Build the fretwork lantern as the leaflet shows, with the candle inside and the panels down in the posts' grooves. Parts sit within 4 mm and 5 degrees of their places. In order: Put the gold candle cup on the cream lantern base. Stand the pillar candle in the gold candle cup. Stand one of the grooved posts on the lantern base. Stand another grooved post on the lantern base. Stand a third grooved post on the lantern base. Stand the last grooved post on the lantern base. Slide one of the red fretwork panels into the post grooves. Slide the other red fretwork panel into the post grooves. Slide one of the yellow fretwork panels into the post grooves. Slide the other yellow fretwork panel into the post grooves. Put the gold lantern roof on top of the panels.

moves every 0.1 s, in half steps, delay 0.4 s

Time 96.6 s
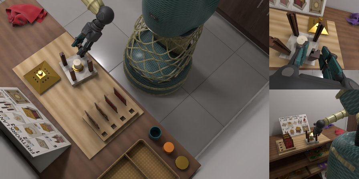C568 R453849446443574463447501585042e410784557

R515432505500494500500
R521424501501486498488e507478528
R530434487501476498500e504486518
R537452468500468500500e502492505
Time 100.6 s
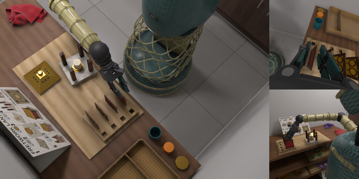C568 R506842385543577453426500432030e416806512

hold
hold
R502498501500500500470
hold
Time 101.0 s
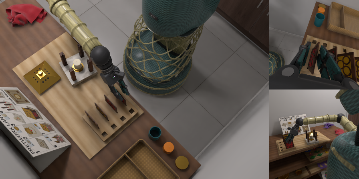C568 R507850385543577453426500432030e416809511

hold
hold
R500500500
hold
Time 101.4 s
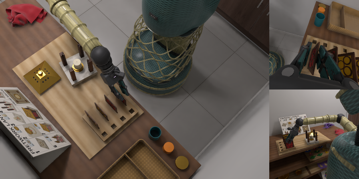C568 R507850385543577453426500432016e416810511

hold
R500482500
R499462502
R495442507
R488434515500502500500
R470430530500504500500
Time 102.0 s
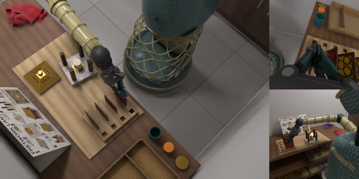C568 R507849385543577453426500432003e416810511

R456430546499506497500
R448436558499506497500
R444442563500506500500
R443448565500506500500
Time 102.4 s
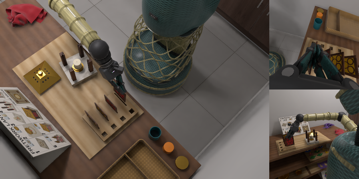C568 R505837387542577452426500433003e416805513

R438450567499506497500e477498583
R435456570499506497500e476510585
R433458570501506498500e480506586
R437460569501506498500e484502586
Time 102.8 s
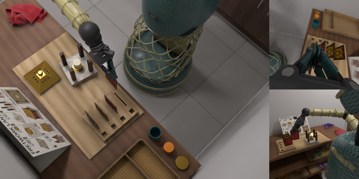C568 R493823400540576449422499437003e411800528

R437462571498506499500e488504587
R434468572498506499500e489510590
R432476571500506500500e490516588
R441496564501504498500
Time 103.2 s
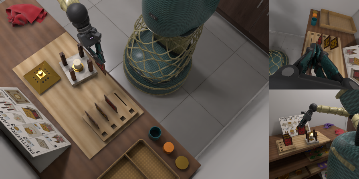C568 R479814415539575447419500441003e406800547

R452514551501504498500
R470526530
R488526511
R500520500
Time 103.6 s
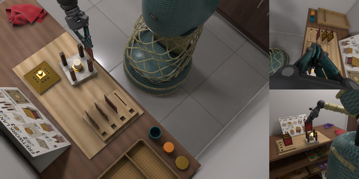C568 R465808430537574444417500445003e403802566

R503510499
hold
hold
hold
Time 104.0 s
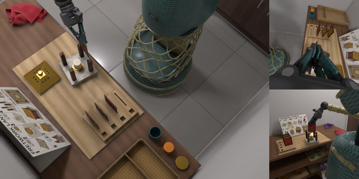C568 R460813436537574443416501446003e403806576

hold
R503500499
R503504499
R503510497499500502500
R501512498
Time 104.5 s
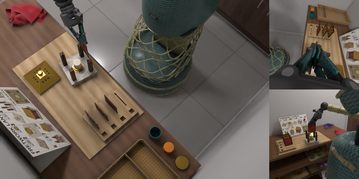C568 R460813436537574443416501446003e402807577

R501512498
R499510502
R498506506
R499504504504500501500
R503506499505500504500
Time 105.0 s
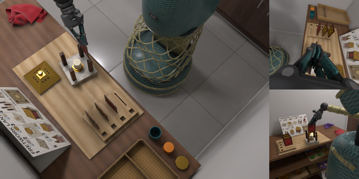C568 R460815435536574443416500446003e402807577

R505510491507500505500
R507510492507500505500
R504506495
hold
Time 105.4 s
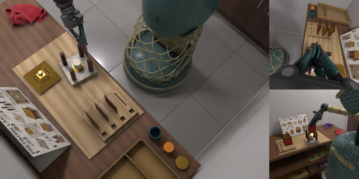C568 R460817436536574444416500446003e402808577

hold
R503516499
R503536499
R501558498498500499500
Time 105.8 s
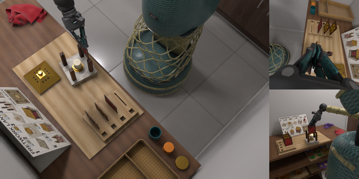C568 R461819435534578447416500446003e403806574

R500570500
R499574502e494536511
R499570502e495534509
R500556500e497526503
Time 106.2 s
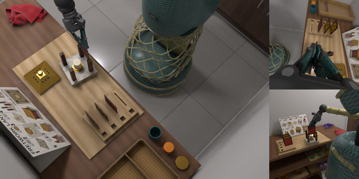C568 R461823435534578447416500446003e402807575

R502540501
R502526501
R500516500
hold
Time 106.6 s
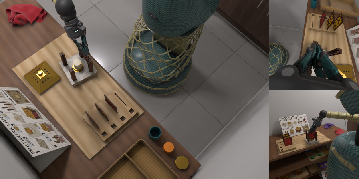C568 R461838435534577446416500446003e401814577

hold
hold
hold
R501502498
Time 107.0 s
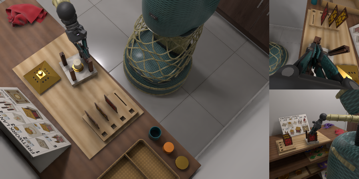C568 R461844435534577446416499446003e401817577

hold
hold
R501502498500500500524
hold
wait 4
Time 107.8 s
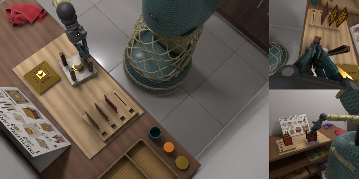C568 R461845435534577446416500446015e401817577

R499478502
R502454501
R513436481500498500500
R527436452500496500500
R544458424500494500500
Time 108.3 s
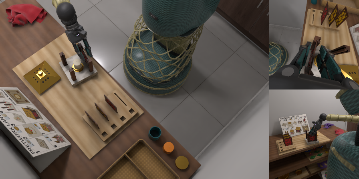C568 R461845435534577446416500446030e401817577

R554482409498492499500
R558500402498492499500e510494387
R558508402498492499500
R558514402496492499500
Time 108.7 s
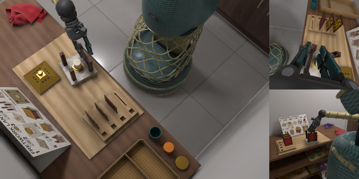C568 R463833430535577447417500445030e401811571

R557516404496492499500
R558518402498492499500
R556516403498494499500
R554516409496494499500
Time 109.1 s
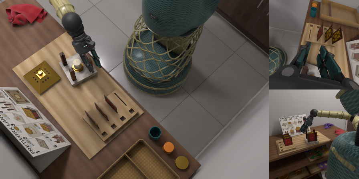C568 R475832410539577449420500440030e404808547

R547514421496494499500
R536510441
R523506459
R511502481498500499500
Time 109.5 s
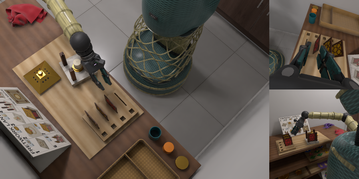C568 R487835389543576451424500435030e410808524

hold
hold
R502500501
hold
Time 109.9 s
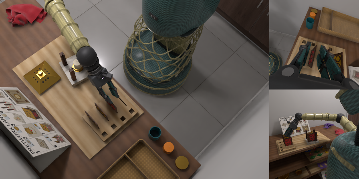C568 R495837376545575451426500433030e416809510

R500500500
R500508500
R500522500
R503536499
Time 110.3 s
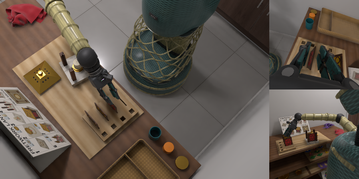C568 R495837375545575451426500433030e416809510

R503544497
R503544497e497526497
R503536497e496526499
R501520498
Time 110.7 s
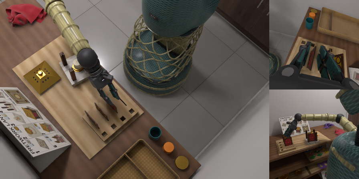C568 R495839375545575451426500433030e416810510

R502508501
hold
hold
R500500500499500502470
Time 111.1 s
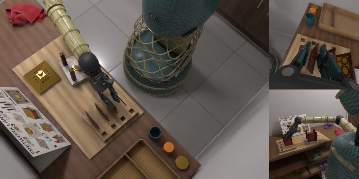C568 R495848374545575451426500433030e416815509

hold
hold
hold
hold
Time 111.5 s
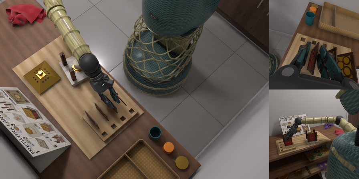C568 R496849374545575451426500433030e416816509

hold
hold
hold
R500480500
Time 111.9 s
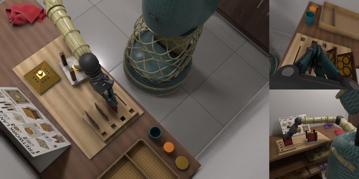C568 R496849374544575451426499433003e416815509

R500460500
R494442506
R484434516501502498500
R461430531499504497500
R445434546498506499500
R434438553498506499500
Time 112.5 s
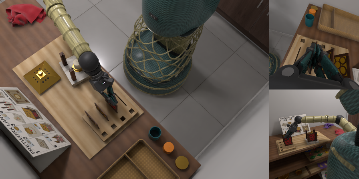C568 R495844375544575451426499433003e416814509

R432448559499506497500
R430454560499506497500
R426456561501506498500
R425460562501506498500
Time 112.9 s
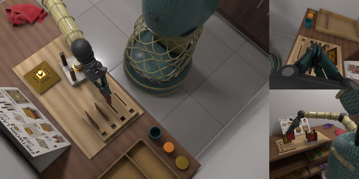C568 R486829382543574448424499435003e413808517

R423464562498508499500
R424466564498508499500
R424466564500506500500e485510573
R424470564500506500500
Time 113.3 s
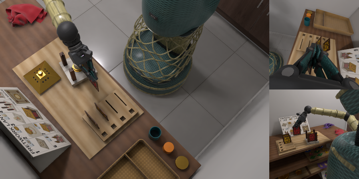C568 R471819395542573446421500439003e408806534

R423476562501506498500
R431484558499504497500
R440498551500504500500
R463512532
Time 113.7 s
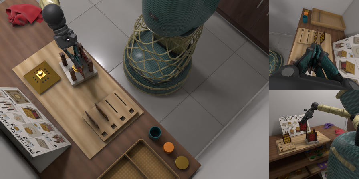C568 R454812409539572442417499444003e404806551

R485520514500502500500
R497518501
R500510500
hold
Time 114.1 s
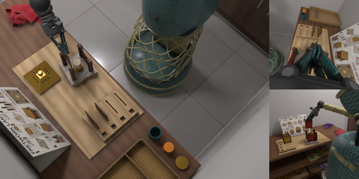C568 R440810421537571440415500447003e402809566

hold
R503500499
hold
R503500497
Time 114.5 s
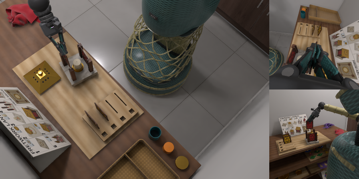C568 R439813422537571440415500447003e401811569

R503508499
R500514500
R499514502
R499510502
R499508502
R498504506
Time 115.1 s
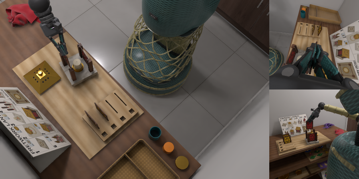C568 R439815422537571440415500447003e401811569

R499504502503500503500
R501506496507500505500
R505508491507500505500
R507508492505500504500
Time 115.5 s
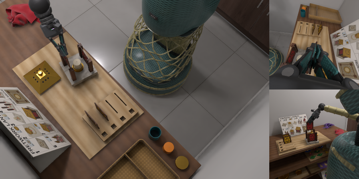C568 R439817423537571440415500447003e401812570

R505506498
hold
R500500500
hold
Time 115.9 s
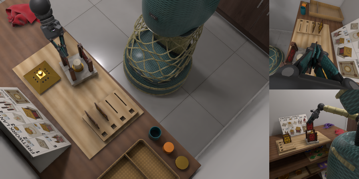C568 R439818422535574443415500447003e401811568

R503502499
R503516499
R502534501
R500556500
R500570500e495534509
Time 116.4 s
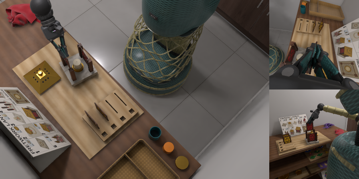C568 R439819422535575443415499447003e401811568

R502574501e495534507
R502572501e496532505
R500556500
R500540500
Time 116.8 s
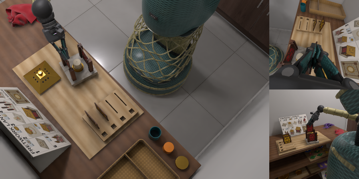C568 R439826422535575443415499447003e401813569

R500526500
R503514499
R503506499
hold
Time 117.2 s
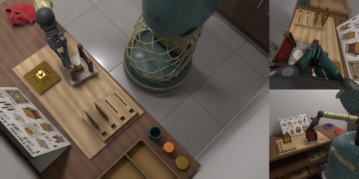C568 R439841422535574443415500447003e400820570

hold
R500504500500500500524
hold
hold
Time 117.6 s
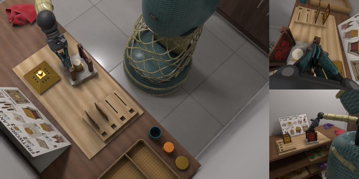C568 R439844422535575443415499447003e400821571

hold
hold
hold
R500480500
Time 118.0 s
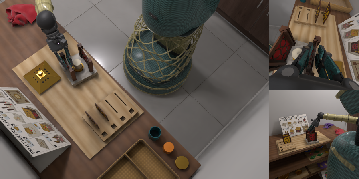C568 R439845422534575443415499447030e400821571

R502458501
R513440488500498500500
R528438470502496501500
R545456444502494501500
R558478425500492500500
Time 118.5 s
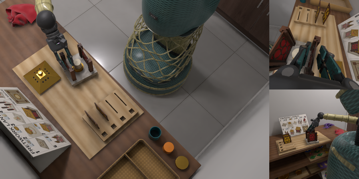C568 R439844422535575443415499447030e400821571

R565496419500492500500
R565502419500494500500e514496405
R565508419500494500500
R567512420498492499500
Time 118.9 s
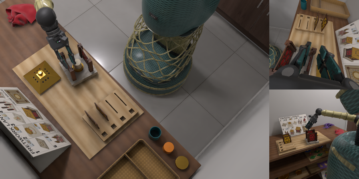C568 R444832416536575445417499445030e401815562

R567514418498492499500
R567514420500492500500
R567514420500492500500
R564514421498494499500
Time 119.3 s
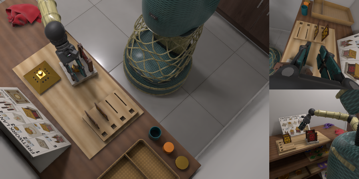C568 R458832398539575447420500440030e404813541

R558514427498496499500
R550512437499496502500
R538508454499496502500
R525504471
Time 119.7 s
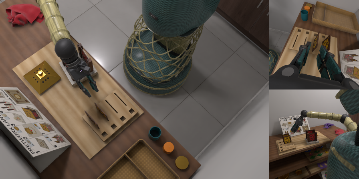C568 R472835381543575450424501435030e410812521

R512502485498500499500
hold
hold
hold
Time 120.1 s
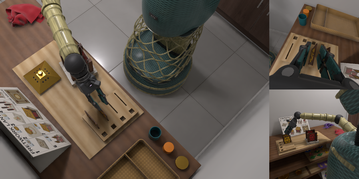C568 R483837367544576452427500432030e418812506

hold
R500514500
R501530498
R501542496
R501546496
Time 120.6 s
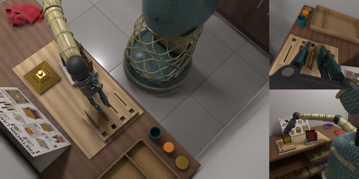C568 R484838365545575452427500432030e419812504

R503538497
R503528499
R502514501
hold
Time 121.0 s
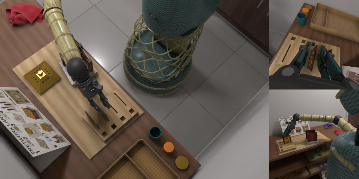C568 R484843365545575452427500432030e418815504

R500500500
R501500498498500499470
hold
hold
